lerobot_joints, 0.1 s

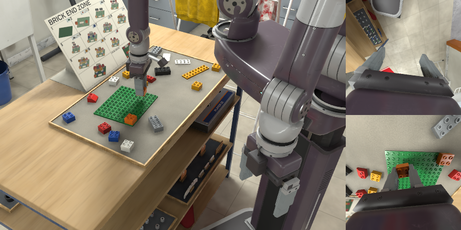R joints 49 39 44 94 1 3 -8, 265 -420 68, 0 0 -100, 67 75 0, 30. L joints 17 10 22 128 0 20 -17, 317 265 259, 0 0 -100, 0 100 0, 94. Torso joints 888. Base. Camera 713 592 832, -39 -68 -62, -87 49 1
{"right_j1.pos": 48.6, "right_j2.pos": 38.7, "right_j3.pos": 44.5, "right_j4.pos": 94.0, "right_j5.pos": 0.8, "right_j6.pos": 3.0, "right_j7.pos": -7.6, "right_grip.pos": 32, "left_j1.pos": 16.7, "left_j2.pos": 10.1, "left_j3.pos": 22.0, "left_j4.pos": 127.6, "left_j5.pos": 0.1, "left_j6.pos": 20.3, "left_j7.pos": -16.8, "left_grip.pos": 100, "t1.pos": 887.8, "forward.pos": 0.0, "left.pos": 0.0, "turn_left.pos": 0.0}

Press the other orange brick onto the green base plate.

{"right_j1.pos": 54.4, "right_j2.pos": 37.3, "right_j3.pos": 49.4, "right_j4.pos": 94.7, "right_j5.pos": -2.9, "right_j6.pos": -1.1, "right_j7.pos": 0.4, "right_grip.pos": 22, "left_j1.pos": 16.7, "left_j2.pos": 10.5, "left_j3.pos": 21.3, "left_j4.pos": 128.0, "left_j5.pos": 0.0, "left_j6.pos": 20.3, "left_j7.pos": -16.8, "left_grip.pos": 100, "t1.pos": 887.0, "forward.pos": 0.0, "left.pos": 0.0, "turn_left.pos": 0.0}
